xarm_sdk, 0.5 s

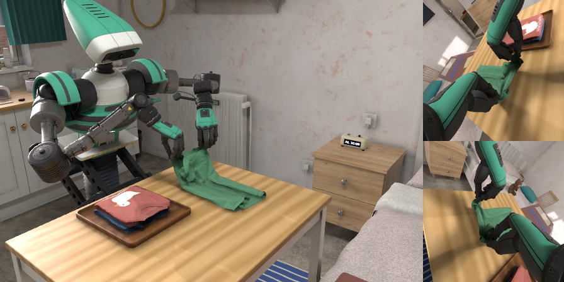R 424 9 113, 0 0 -100, 78 63 0, 0, tips 16 38 125, 22 52 126, 8 52 126, -13 47 121, -28 49 109. L 441 141 113, 0 -1 -100, -71 70 0, 0, tips 13 -45 123, 22 -49 125, 3 -52 126, -13 -47 122, -28 -49 109. Base. Camera 1339 -851 604, -61 71 -33, 76 65 -2
right.set_servo_cartesian([423.8, 8.5, 112.6, 179.8, 0.0, 128.7])
right.set_gripper_position(0)
right.move_thumb(16.3, 37.8, 125.3)
right.move_index(21.7, 52.3, 126.3)
right.move_middle(7.9, 52.1, 126.4)
right.move_ring(-12.8, 47.3, 121.2)
right.move_little(-27.9, 49.1, 109.4)
left.set_servo_cartesian([441.2, 140.8, 112.7, -179.9, -0.5, -134.4])
left.set_gripper_position(0)
left.move_thumb(12.9, -44.6, 123.3)
left.move_index(21.9, -49.5, 125.4)
left.move_middle(2.6, -52.4, 126.2)
left.move_ring(-12.7, -46.7, 121.8)
left.move_little(-27.5, -48.7, 109.5)
base.move(0.0, 0.0, 0.0)

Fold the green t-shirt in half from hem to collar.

right.set_servo_cartesian([487.2, 4.4, 159.1, 179.8, 0.1, 128.7])
right.move_thumb(21.6, 83.0, 98.6)
right.move_index(18.0, 24.3, 111.8)
right.move_middle(4.7, 37.5, 118.1)
right.move_ring(-12.8, 48.0, 121.1)
right.move_little(-27.7, 49.6, 109.3)
left.set_servo_cartesian([503.5, 137.4, 160.4, -179.9, -0.3, -134.4])
left.move_thumb(21.1, -83.2, 98.6)
left.move_index(17.8, -25.6, 112.3)
left.move_middle(4.9, -38.6, 118.9)
left.move_ring(-12.7, -46.6, 121.8)
base.move(0.1, -0.1, 0.0)
